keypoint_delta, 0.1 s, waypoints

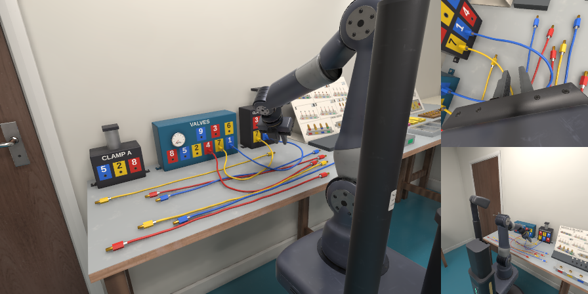R 204 298 885, 33 77 55, 85 1 -52, 21. Base. Camera 398, -2 33 94, 100 7 0

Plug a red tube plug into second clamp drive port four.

R525506500522499493515499484 B500500500
